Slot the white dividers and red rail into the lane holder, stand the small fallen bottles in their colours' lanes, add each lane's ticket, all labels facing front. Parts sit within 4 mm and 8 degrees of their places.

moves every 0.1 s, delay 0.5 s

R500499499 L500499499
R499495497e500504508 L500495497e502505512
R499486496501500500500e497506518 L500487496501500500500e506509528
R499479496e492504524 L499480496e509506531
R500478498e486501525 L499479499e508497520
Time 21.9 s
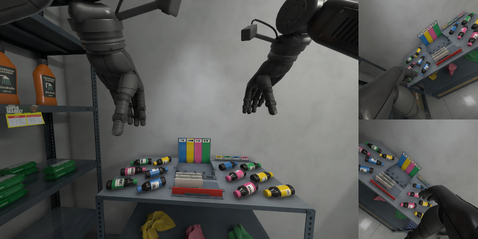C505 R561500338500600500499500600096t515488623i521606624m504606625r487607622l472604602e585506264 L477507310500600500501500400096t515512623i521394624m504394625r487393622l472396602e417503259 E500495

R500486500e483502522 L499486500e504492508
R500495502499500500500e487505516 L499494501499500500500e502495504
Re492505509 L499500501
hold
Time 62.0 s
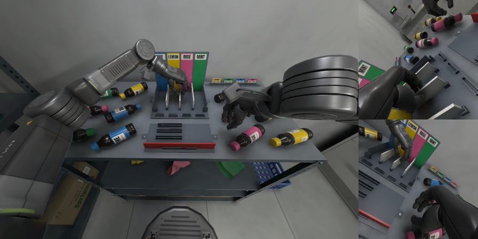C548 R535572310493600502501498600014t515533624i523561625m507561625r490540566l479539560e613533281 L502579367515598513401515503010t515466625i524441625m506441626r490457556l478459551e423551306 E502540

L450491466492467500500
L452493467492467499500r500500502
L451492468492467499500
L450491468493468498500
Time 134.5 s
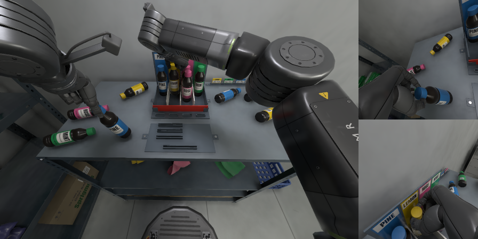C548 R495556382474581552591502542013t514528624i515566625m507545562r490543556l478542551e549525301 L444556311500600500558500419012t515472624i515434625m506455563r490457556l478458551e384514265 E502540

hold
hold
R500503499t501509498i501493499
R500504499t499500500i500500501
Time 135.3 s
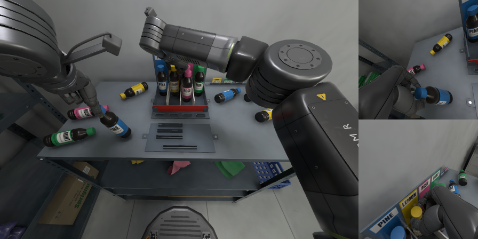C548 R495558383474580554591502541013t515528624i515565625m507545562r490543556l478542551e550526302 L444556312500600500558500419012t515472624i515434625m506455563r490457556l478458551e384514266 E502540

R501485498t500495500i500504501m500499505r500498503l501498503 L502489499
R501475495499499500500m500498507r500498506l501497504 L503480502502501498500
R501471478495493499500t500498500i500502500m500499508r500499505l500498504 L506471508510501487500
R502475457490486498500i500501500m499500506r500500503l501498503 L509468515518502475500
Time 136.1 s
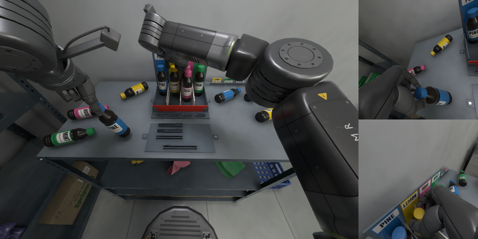C548 R495555382474580554591502541020t515522624i515571625m507544566r490541559l478540553e550525301 L444553312501600500558500419012t515472624i515434625m506455563r490457556l478458551e384513265 E502540

R523507465482472491500r500500502 L533496548505505493500e519490528
R533511482483471489500 L535496550500505502500
R544514501484471488500r500499501 L537494550497505508500
R550518513485471487500r500499501 L536495550495505509500
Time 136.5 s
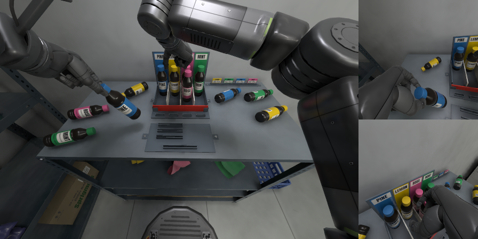C548 R495548359467589530577508564021t515521624i515572625m506543573r490541563l479538558e566518299 L451543324541587526554500416012t515472624i515434625m506455563r490457556l478458551e376523259 E502540

R555520524487471486500 L535495550495505510500e550481541
R557520530489471485500 L534496548496504510500e552484537
R558521533491471485500 L529496540497504508500e547488530
R559521533492470484500 L523497529498503506500
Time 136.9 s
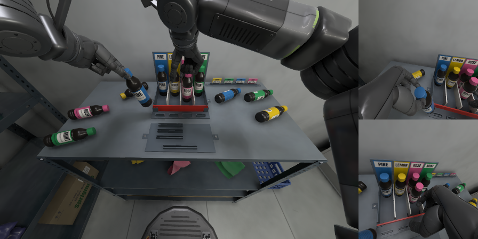C548 R502551347471596502555515582021t515521624i515572625m506543574r490541565l479538559e575519298 L462541340550581529549500413012t514472624i515434625m506455563r490457556l478458551e382520268 E502540

R559521532494470483500 L513497516
R557521531495470483500e503508501
R556521530496470483500 Lt503484495i502515496
R556521530498470483500
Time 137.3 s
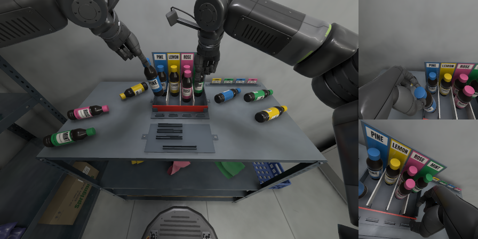C548 R525559355496597476521524595021t515521624i515572625m506543574r490540566l479538559e584526297 L475540360540589519543500410012t514472624i515434625m506455563r490457556l478458551e403512285 E502540

R556522529499470483500
R556522528500470483500
R548518523501474486500
R537513516502480489500
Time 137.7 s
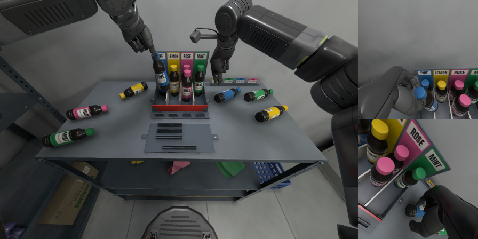C548 R547567367526592471490532594021t515521624i515572625m506543574r490540566l479538559e586530297 L479540366537591517541500409012t514472624i515434625m506455563r490457556l478458551e408511288 E502540

R521507508502488494500 L500498498
R508502503
hold
R499498499
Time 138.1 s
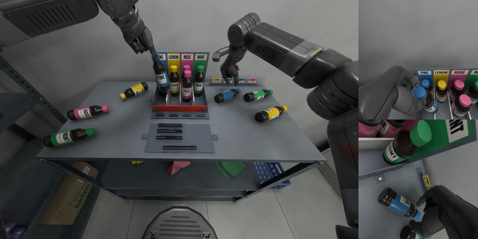C548 R569576379553583485463539585021t515521624i515572625m506543574r490540566l479538559e589535298 L479540366537591517541500409012t515472624i515434625m506455563r490457556l478458551e408511288 E502540

hold
R499502498t500499500i500501500 L500498499499500502500
R500509498 L499498498499500504500
R500516499e499506503 L498499498498500507500
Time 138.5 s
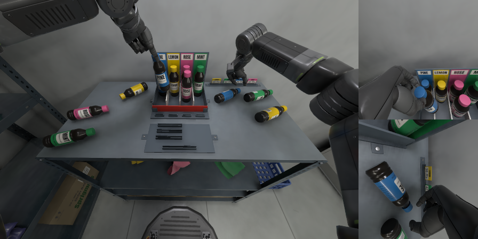C548 R577579383561579495454540579021t515521624i515572625m506543574r490540566l479538559e591537297 L479540366537591517541500409012t515472624i515434625m506455563r490457556l478458551e408511288 E502540

R500520499e500508502 L497500499498500510500
R499519499e499507503 L497503499498501511500
R499516498500500500500 L497506500498501510500
R500510498 L498510501499500506500
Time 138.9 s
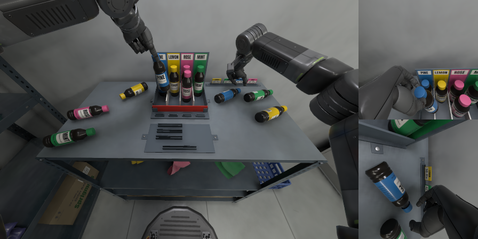C548 R577579383561579495454540579022t515521624i515573625m506543574r490540566l479538559e591538297 L479540366536592517541500409012t515472624i515434625m506455563r490457556l478458551e409511288 E502540

L499511501
L499509501500500501500t501485496
hold
hold
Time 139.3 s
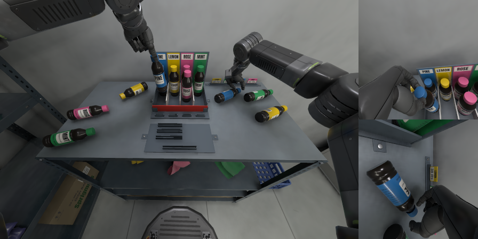C548 R577586383561579494455541579023t515521624i515573625m506543574r490540566l479538559e592540297 L478541366525596514541503409012t515472624i515434625m506455563r490457556l478458551e413509289 E502540

hold
L500498498
hold
R499499499
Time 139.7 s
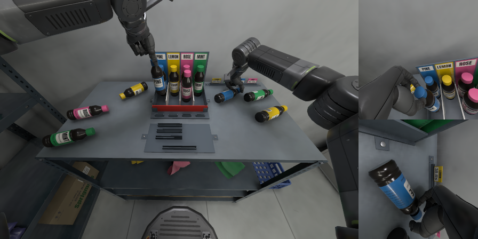C548 R577588383561579494455541579023t515521624i515573625m506543574r490540566l479538559e592540297 L477545366521597513541504409012t515472624i515434625m506455563r490457556l478458551e413510290 E502540

R498499499
hold
hold
hold
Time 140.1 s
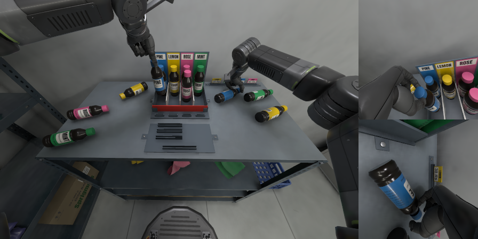C548 R577588383561579494455541579023t515521624i515573625m506543574r490540566l479538559e592540297 L477545367521597513540504409012t515472624i515434625m506455563r490457556l478458551e413510290 E502540

Rt500503500i500497500 L502503500499499502500
R500500498t500505500i500495500 L504509502498498505500
L506517504497498507500
R501500499t500504500i499495500 L507521504497498508500
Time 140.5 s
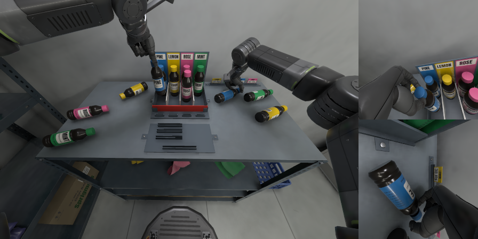C548 R576588383561579494455541579023t515521624i515573625m506543574r490540566l479538559e592540297 L477545366521597513540504409012t515472624i515434625m506455563r490457556l478458551e413510290 E502540

Rt500504500i500495500 L504520503
Rt500499500i500495500 L501515501
Rt500500499i500498500 L499507499
Rt501507498i501493498m500500499r500500499l500501500 L499502498
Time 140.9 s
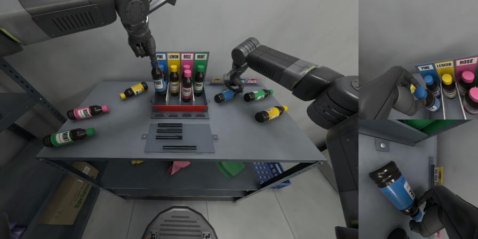C548 R576588383561579494455541579018t515524624i515570626m506543574r490540566l479538559e592541297 L478548367517598512542504409012t515472624i515434625m506455563r490457556l478458551e417511292 E502540

Rt501515497i502487496m500500497r500500497l501501498
Rt501518496i502483495
Ri502484495m500500497r500500497l501501497
Ri502483495m500500497r500500497
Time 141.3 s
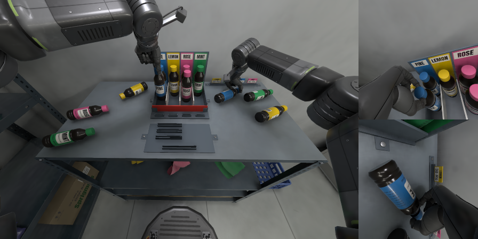C548 R577589383561579494455541579015t515525624i515566626m506543574r490540566l479538559e592541297 L479555368511599510543504410012t515472624i515434625m506455563r490457556l478458551e419513294 E502540

Rm500500497l500500498
R499495498501501502500m500500497r500500497l500500498
R499488497504502506500 L500499500
R499477496507503513500t502517495m500500497r500501497l500501498 L500500500
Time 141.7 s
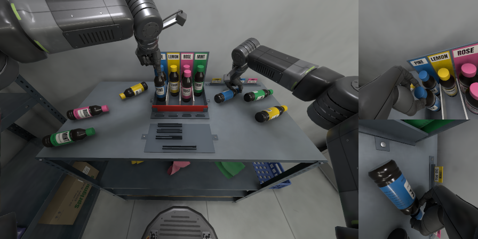C548 R577589383561579494455541579012t515527624i515565625m506544571r490540563l479539557e592541297 L479556368511599510543504410012t515472624i515434625m506455563r490457556l478458551e419513294 E502540

R498466494511504520500 L500501500501500500500
R496458492512504524500t501517495m500500497r500501498l500501498 L500502499
R493453490511503526500 L500504499e502500501
R488453489507502524500 L500504499
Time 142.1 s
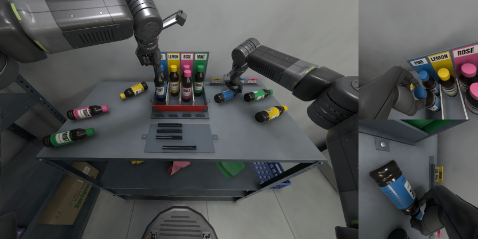C548 R576588383560580494455540580012t515527624i515565625m506544568r490540560l479540555e593540296 L479556368511599510543504410012t515472624i515434625m506455563r490457556l478458551e419513294 E502540

R484455488502501522500m500501498r500501499l500501499 L499502499
R481461488498501519500e502491496
R479467488495500516500e496490501
R480475488494500513500r499501499e495491502
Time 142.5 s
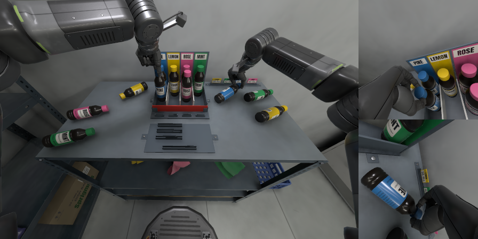C548 R575577381538592504451517586012t516528624i515565626m506544565r490541558l478541553e604539290 L479557369511599510543505410012t515472624i515434625m506455563r490457556l478458551e419513294 E502540

R483482490495500509500
R489489493497500506500
hold
hold
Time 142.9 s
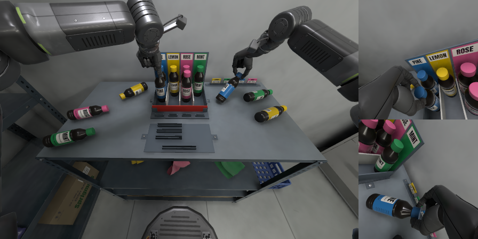C548 R568562377512599506451501587012t515528624i515565626m506545563r490542557l478542551e607536287 L479557369511599511543505410012t515472624i515434625m506455563r490457556l478458551e419513295 E502540

hold
R499498499
hold
hold
